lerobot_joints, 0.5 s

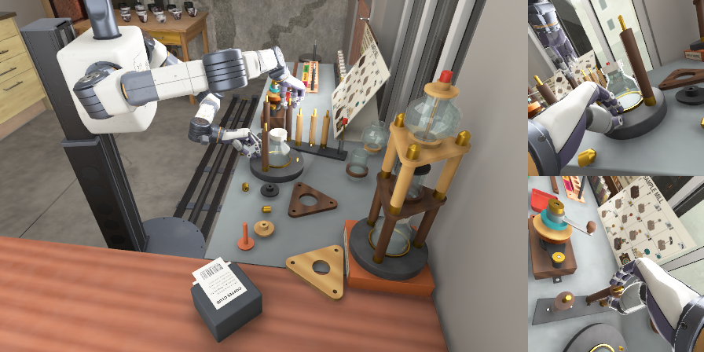R joints 104 11 -109 82 78 -48 48, 620 74 169, 0 0 -100, 85 53 0, 21, tips 15 28 125, 24 64 125, 6 63 126, -10 40 66, -22 39 60. L joints 45 15 -92 113 -29 -92 102, 479 -68 47, 59 -23 -77, -81 -13 -58, 3, tips 16 -38 124, 24 -56 126, 6 -56 125, -10 -40 66, -22 -39 60. Torso joints 639. Base. Camera 425 -1056 710, 7 79 -61, 100 -9 0
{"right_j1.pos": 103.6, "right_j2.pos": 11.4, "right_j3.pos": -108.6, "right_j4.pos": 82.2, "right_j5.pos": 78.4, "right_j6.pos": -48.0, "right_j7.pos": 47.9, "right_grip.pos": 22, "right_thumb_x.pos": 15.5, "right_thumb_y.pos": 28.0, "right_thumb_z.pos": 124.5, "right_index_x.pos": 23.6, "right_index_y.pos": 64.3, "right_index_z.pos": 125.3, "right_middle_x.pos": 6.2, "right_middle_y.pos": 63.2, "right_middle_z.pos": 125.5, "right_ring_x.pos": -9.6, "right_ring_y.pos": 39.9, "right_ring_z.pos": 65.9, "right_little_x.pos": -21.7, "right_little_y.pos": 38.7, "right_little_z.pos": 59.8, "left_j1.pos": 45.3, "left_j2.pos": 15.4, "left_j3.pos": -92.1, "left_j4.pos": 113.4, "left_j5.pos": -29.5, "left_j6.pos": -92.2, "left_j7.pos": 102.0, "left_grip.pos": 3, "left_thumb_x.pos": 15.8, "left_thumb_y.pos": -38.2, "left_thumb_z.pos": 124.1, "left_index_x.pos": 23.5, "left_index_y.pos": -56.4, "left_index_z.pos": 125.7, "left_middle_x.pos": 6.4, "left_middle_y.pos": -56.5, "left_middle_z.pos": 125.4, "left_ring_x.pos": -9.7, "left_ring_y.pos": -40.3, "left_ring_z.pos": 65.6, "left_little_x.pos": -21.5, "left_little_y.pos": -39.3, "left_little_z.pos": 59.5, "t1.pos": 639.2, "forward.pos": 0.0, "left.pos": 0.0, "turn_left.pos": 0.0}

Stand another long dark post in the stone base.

{"right_j1.pos": 103.7, "right_j2.pos": 11.4, "right_j3.pos": -108.3, "right_j4.pos": 81.9, "right_j5.pos": 78.9, "right_j6.pos": -48.3, "right_j7.pos": 47.4, "right_grip.pos": 4, "right_thumb_x.pos": 16.4, "right_thumb_y.pos": 42.0, "right_thumb_z.pos": 120.6, "right_index_x.pos": 22.8, "right_index_y.pos": 58.7, "right_index_z.pos": 123.3, "right_middle_x.pos": 6.2, "right_middle_y.pos": 56.7, "right_middle_z.pos": 122.6, "right_ring_x.pos": -9.6, "right_ring_y.pos": 39.9, "right_ring_z.pos": 62.9, "right_little_x.pos": -20.7, "right_little_y.pos": 38.7, "right_little_z.pos": 56.8, "left_j1.pos": 45.1, "left_j2.pos": 15.6, "left_j3.pos": -92.3, "left_j4.pos": 113.0, "left_j5.pos": -29.2, "left_j6.pos": -92.0, "left_j7.pos": 102.1, "left_grip.pos": 19, "left_thumb_x.pos": 8.6, "left_thumb_y.pos": -22.1, "left_thumb_z.pos": 126.0, "left_index_x.pos": 23.6, "left_index_y.pos": -56.3, "left_index_z.pos": 125.1, "left_middle_x.pos": 6.4, "left_middle_y.pos": -56.1, "left_middle_z.pos": 125.4, "left_ring_x.pos": -9.7, "left_ring_y.pos": -40.4, "left_ring_z.pos": 64.8, "left_little_x.pos": -21.4, "left_little_y.pos": -39.3, "left_little_z.pos": 59.5, "t1.pos": 638.8, "forward.pos": 0.0, "left.pos": -0.1, "turn_left.pos": 0.0}
